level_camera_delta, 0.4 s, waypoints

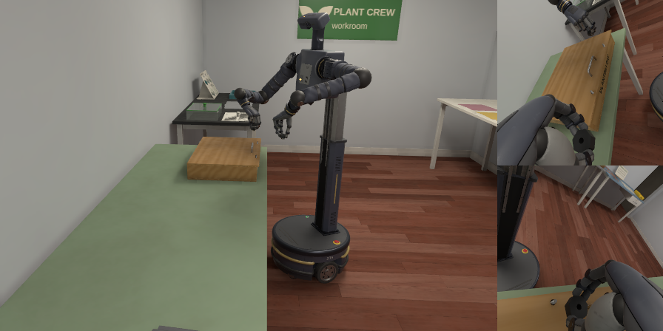R 42 589 2395, 0 100 0, 76 0 -65, 26, tips 15 25 124, 23 65 124, 6 68 125, -10 43 55, -22 42 51. L 181 505 1910, 0 100 0, 60 0 -80, 25, tips 15 -25 124, 23 -65 125, 5 -66 125, -10 -43 56, -22 -42 51. Base. Camera 1588, 1 33 94, 100 -2 0

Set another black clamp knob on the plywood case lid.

R506505498500465500486t501519495i499493498m500489495r500499500l500500500 L499499500500499500485t501480494i499508498m500512495r500500500l501502501 B500500500
